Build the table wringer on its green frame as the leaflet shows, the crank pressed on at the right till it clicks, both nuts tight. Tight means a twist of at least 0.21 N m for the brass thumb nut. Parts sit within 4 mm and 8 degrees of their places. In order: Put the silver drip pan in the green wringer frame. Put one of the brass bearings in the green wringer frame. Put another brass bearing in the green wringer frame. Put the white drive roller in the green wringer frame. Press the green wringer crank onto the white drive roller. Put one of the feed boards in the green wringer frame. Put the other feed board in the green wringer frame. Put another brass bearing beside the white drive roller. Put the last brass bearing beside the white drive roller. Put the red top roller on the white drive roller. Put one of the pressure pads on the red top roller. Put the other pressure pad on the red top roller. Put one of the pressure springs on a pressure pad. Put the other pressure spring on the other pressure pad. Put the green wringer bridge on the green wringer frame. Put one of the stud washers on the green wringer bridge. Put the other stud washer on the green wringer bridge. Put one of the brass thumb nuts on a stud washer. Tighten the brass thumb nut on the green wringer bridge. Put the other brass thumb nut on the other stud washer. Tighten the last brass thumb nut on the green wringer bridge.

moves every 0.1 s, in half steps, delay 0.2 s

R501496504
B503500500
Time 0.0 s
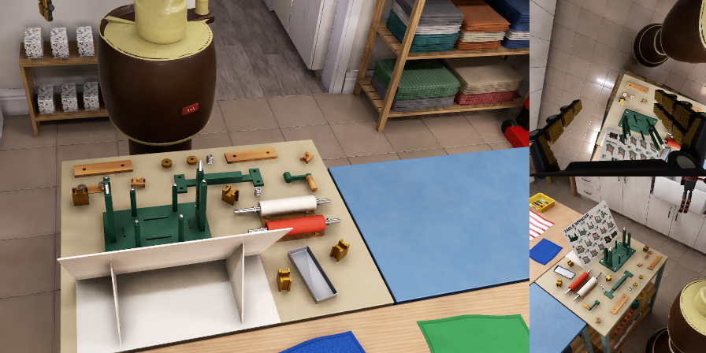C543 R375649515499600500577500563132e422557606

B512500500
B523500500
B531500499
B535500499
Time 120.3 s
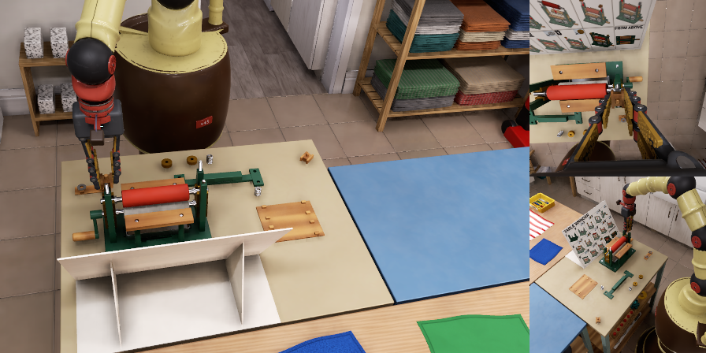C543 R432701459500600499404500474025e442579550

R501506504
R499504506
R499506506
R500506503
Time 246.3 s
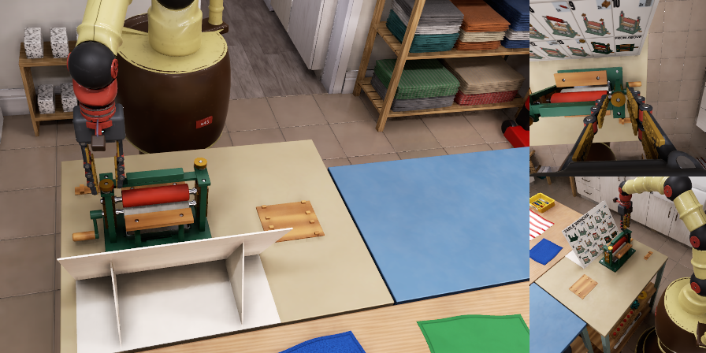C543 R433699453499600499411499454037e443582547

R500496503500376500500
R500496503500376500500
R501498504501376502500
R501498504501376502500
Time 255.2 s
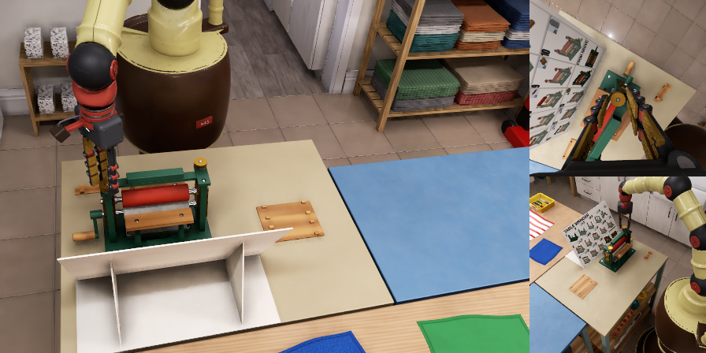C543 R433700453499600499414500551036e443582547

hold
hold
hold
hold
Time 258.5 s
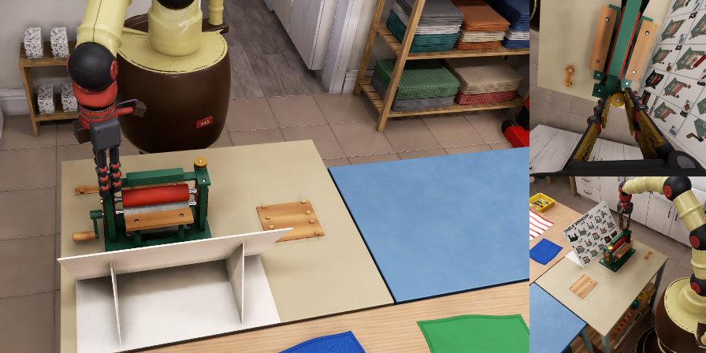C543 R433700453499600500544501410028e443583547

hold
R500496503500522500500
R500496503500538500500
R500496503500530500500
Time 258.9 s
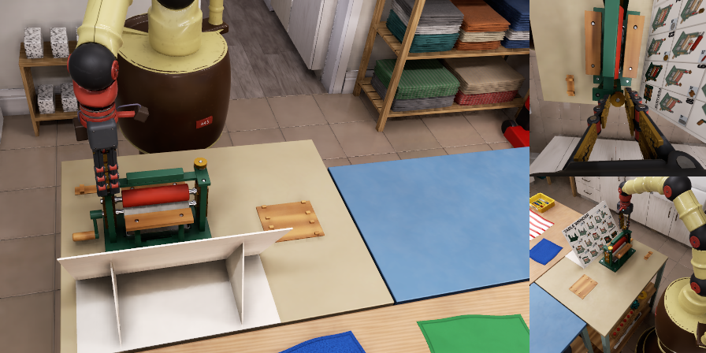C543 R433700453499600500538500407028e443583547

hold
hold
R500496503498502501514
R500496503498502501509
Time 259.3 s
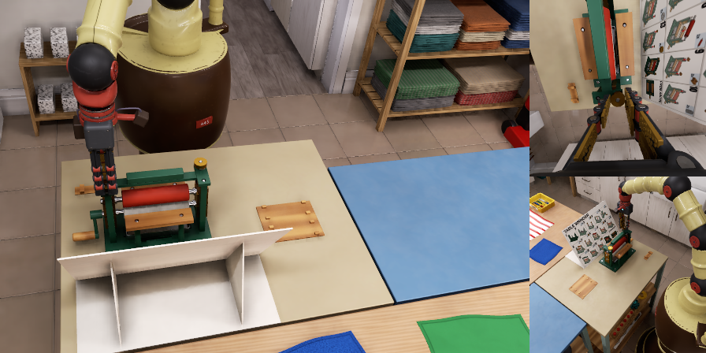C543 R433700453499600500522500403028e443583547

hold
hold
hold
hold
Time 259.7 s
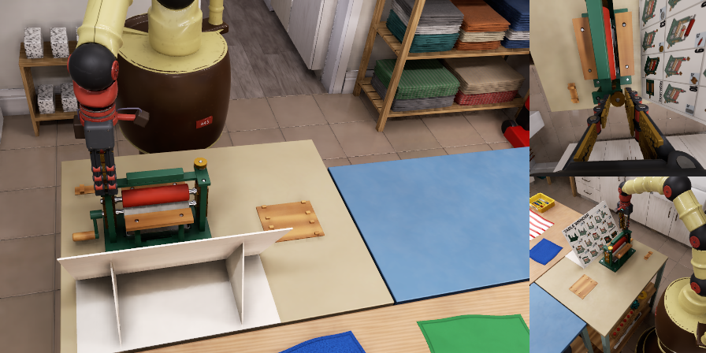C543 R433700453498600500522500402032e443583547

hold
R501496504
hold
hold
R500470503
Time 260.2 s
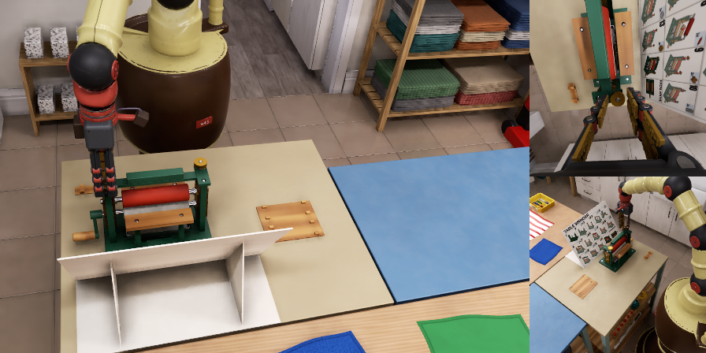C543 R433700453498600500521500402037e443582547

R500444503499500498505
R494424502500500497500
R485432504502498496500
R464474499502498493500
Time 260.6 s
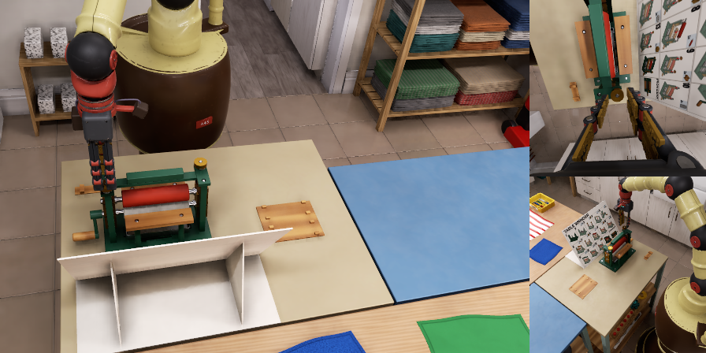C543 R432691453499600499521500402037e442579550

R446524495503498490500
R442570496505498486500
R449586496505496484500
R460596500505496484500
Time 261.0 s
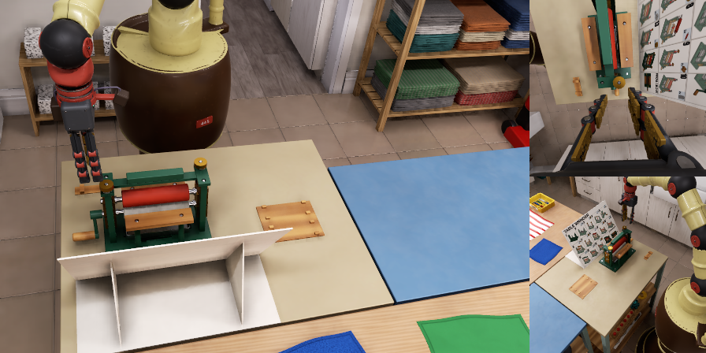C543 R423694452506600502523500403042e436583546

R468596501502496483500
R475598504501498484500
R480598503502498486500
R487596502503498488500
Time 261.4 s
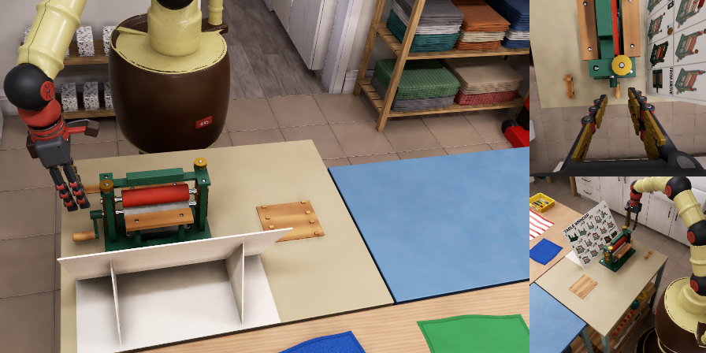C543 R416715452518598505526501403042e427595537

R493588500502498489500
R497570502500498493500
R498552504
R501536504499500498500
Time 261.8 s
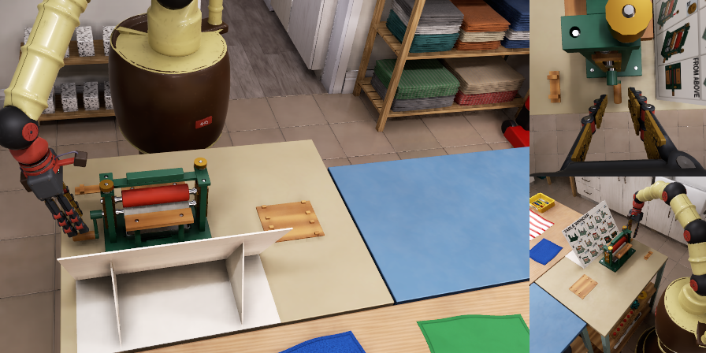C543 R414734451526596508527501404042e422608530

R501528504
R500520503
R500514503
R500508503
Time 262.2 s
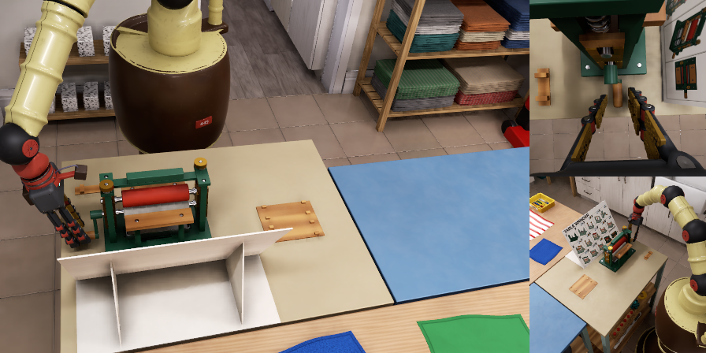C543 R413741452527596508527500404042e421613528

hold
hold
hold
R500496507498500501488
R498496514498500501482
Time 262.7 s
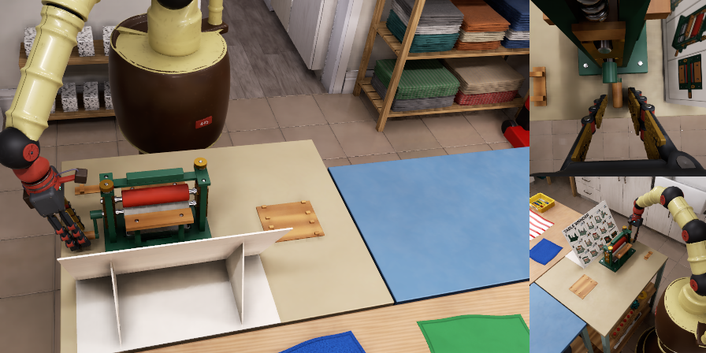C543 R413742452527596508527500404042e421613527

R498496517
R496496515
R497496510
hold
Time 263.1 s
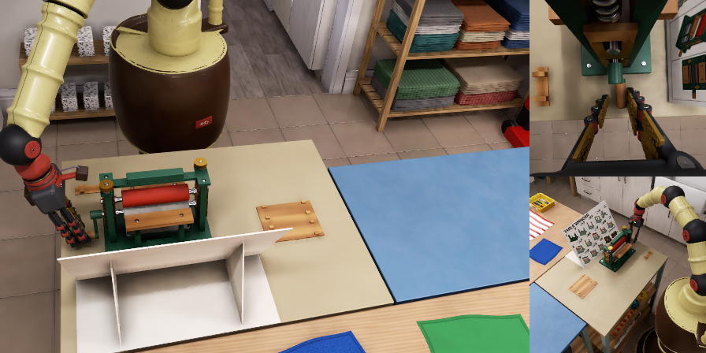C543 R413742454526596507527500404028e421612529

hold
hold
hold
R500496503500500500510
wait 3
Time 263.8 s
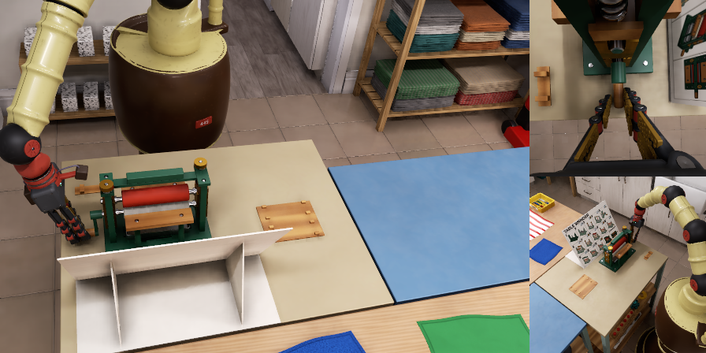C543 R413742454526596508527500404024e420612529

hold
hold
hold
hold
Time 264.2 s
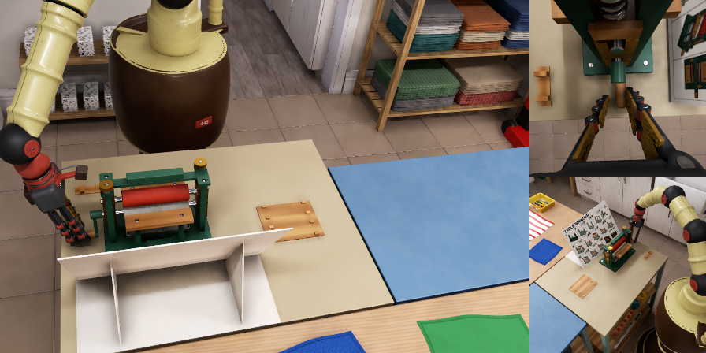C543 R413742454526596508527500404034e420612529

R501470504498500501526
R499444506498500504500
R497416510497500510500
R496408521495500514500
R493404530495500516500
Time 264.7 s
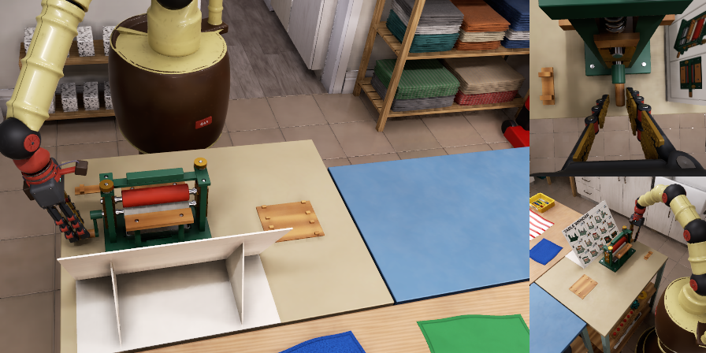C543 R412735454524597506527500404035e422604533

R487410545496500518500
R481428564497500520500
R476446578496500518500
R476474584496500515500
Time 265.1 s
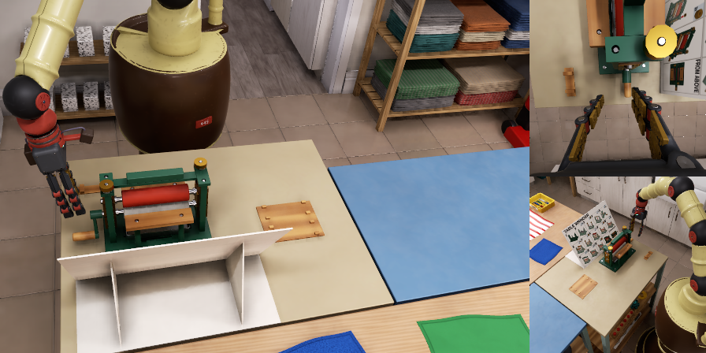C543 R410717462512599502527499404060e428588546

R476492578498498514500
R483510560500498510500
R491514537
R496510518
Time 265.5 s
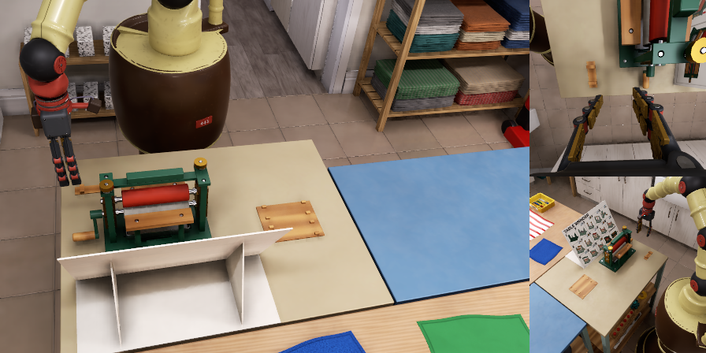C543 R406713478502600499528499404060e430579557

R499502508501500502500
hold
hold
hold
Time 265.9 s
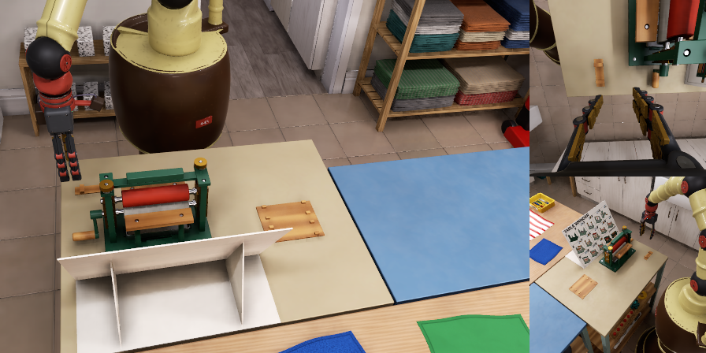C543 R405715481500600500528500404060e430579558

R500496503
R503498488500500497482
R511502462502500493500
R522508433504500485500
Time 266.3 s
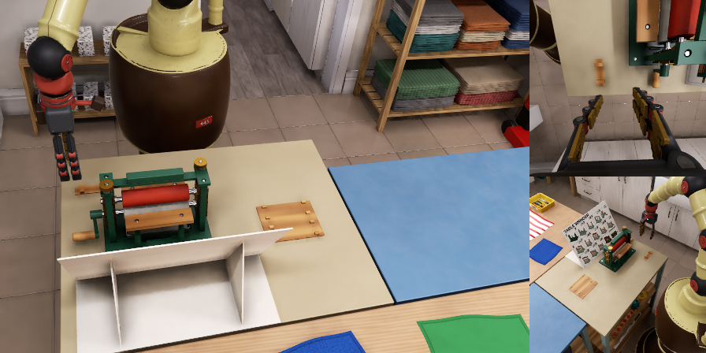C543 R405715480501600500528500404060e430579557

R530516410507500477500
R530526404507500472500
R530536407507500472500
R525548431503502478500
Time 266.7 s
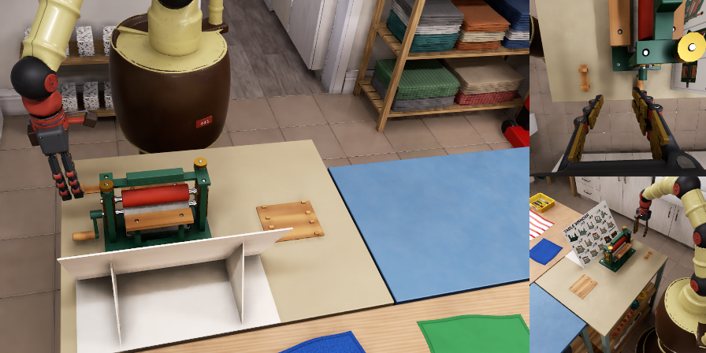C543 R410719462515599505528501404053e426592542

R515558461501502484500
R508562487498500491500
R503558500
R501548504
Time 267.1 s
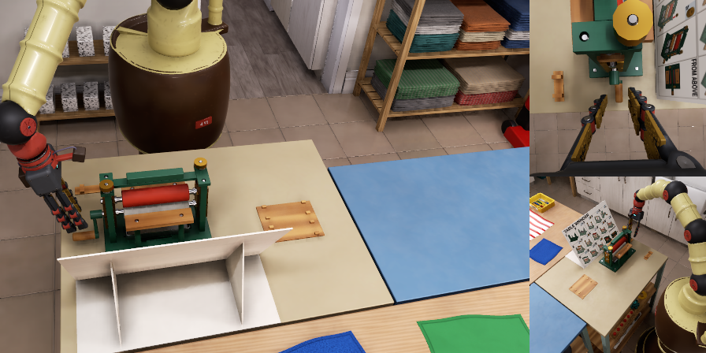C543 R413731452526596508528501404042e422607531

R500538503
R501528502
R500520503
R500510503
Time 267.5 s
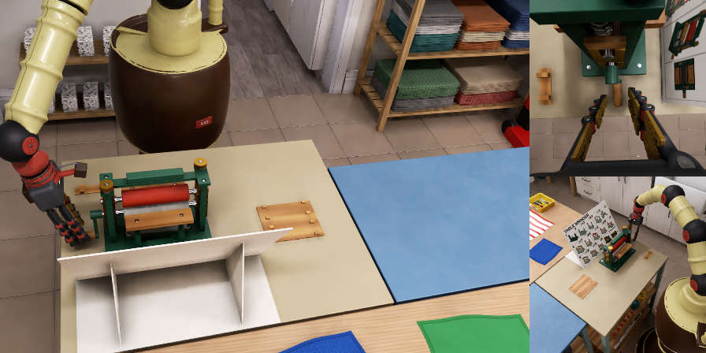C543 R414740452527596508528500404042e421612528

hold
hold
hold
hold
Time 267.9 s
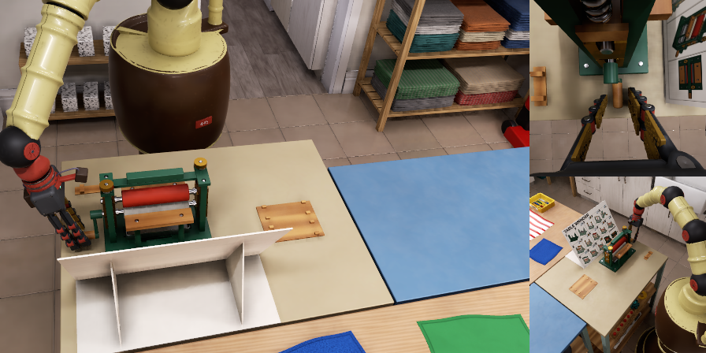C543 R413742452527596507528500404042e421613528

R499496508500500500488
R498496514500500500482
R496496518
R496494518
R495494516
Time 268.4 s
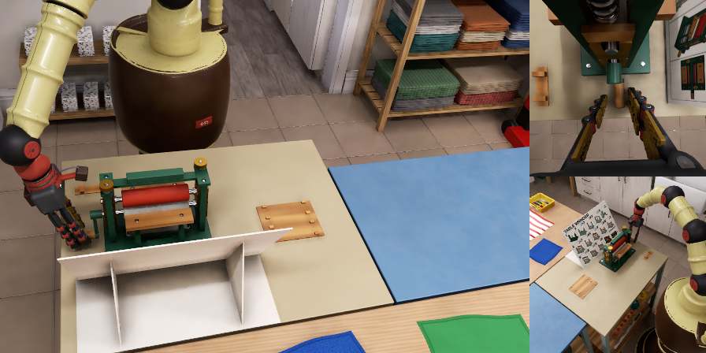C543 R413742454527596508528500404036e421612529

R496496515
hold
R499496506
hold
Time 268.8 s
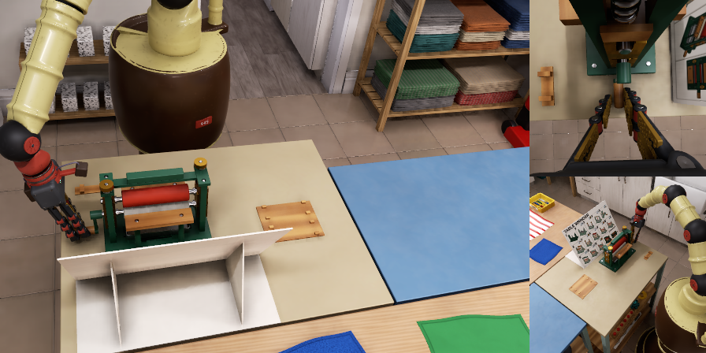C543 R412742456527596507528500404024e420610530

hold
hold
R501496504500500500522
hold
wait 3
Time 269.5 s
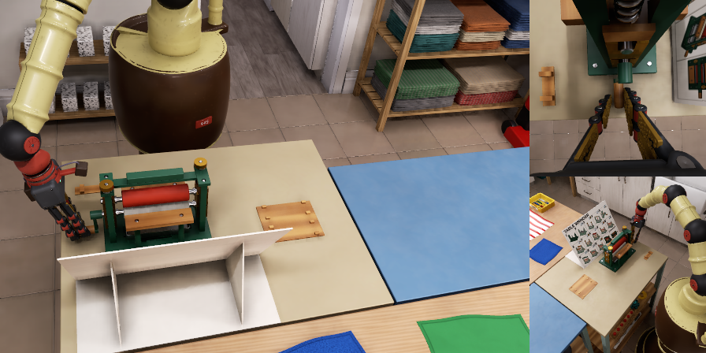C543 R412742456527596508528500404030e420610530

hold
hold
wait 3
R500472503
R500446503
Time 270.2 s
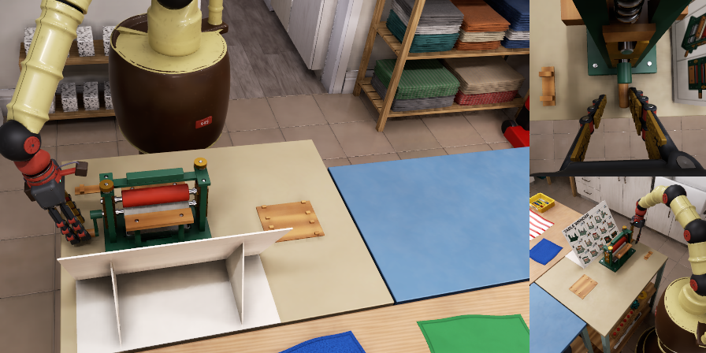C543 R412742456527596508528500404046e420610530

R500422500
R501418504500500500514
R500410503500500503500
R496408508499500506500
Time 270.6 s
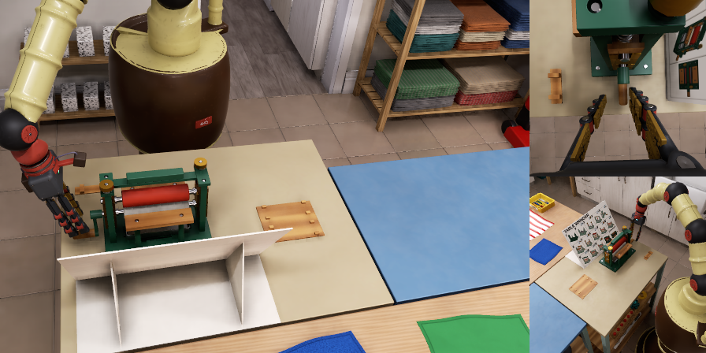C543 R412731456526596507528500404046e421602534

R488406517497500512500
R479406531496500521500
R471410545494500525500
R464420552494500525500
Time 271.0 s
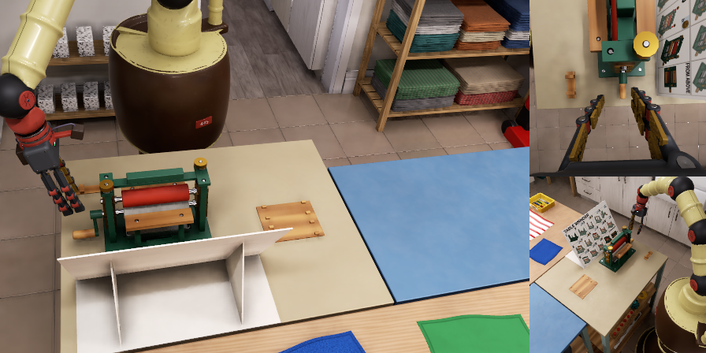C543 R410713458520598505527499404060e425589543

R463442553496500521500
R463466548498500517500
R477492533498500511500
R488506517
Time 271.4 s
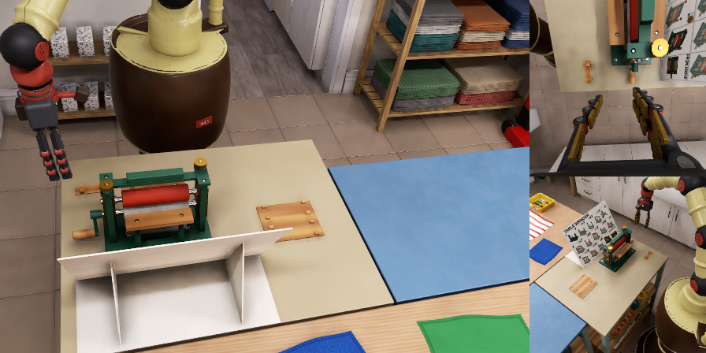C543 R404699469504600500527499404060e429578556

R498508507
hold
hold
hold
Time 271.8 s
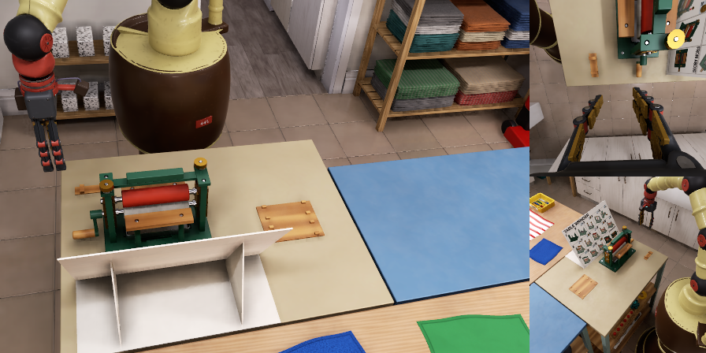C543 R401700471501600500527500404060e429577557

hold
hold
hold
hold
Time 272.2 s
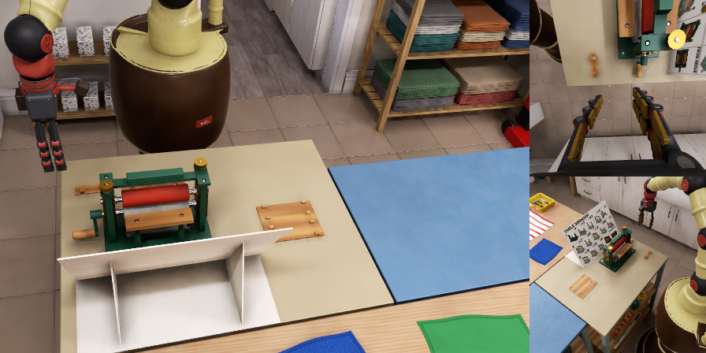C543 R401699471501600500527500404060e429577558

hold
hold
hold
hold
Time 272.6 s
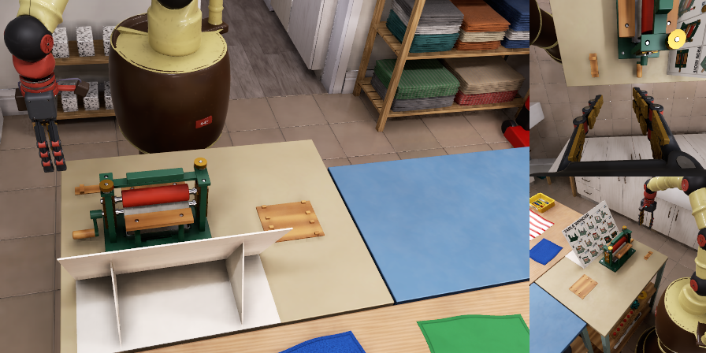C543 R401700471501600500527500404060e429577558

hold
hold
hold
hold
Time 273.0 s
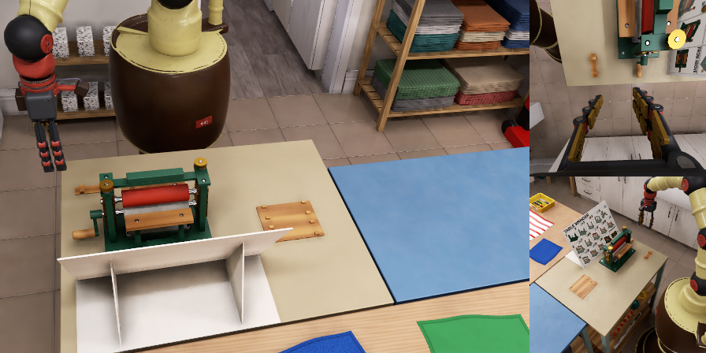C543 R401700471501600500527500404060e429577558

done
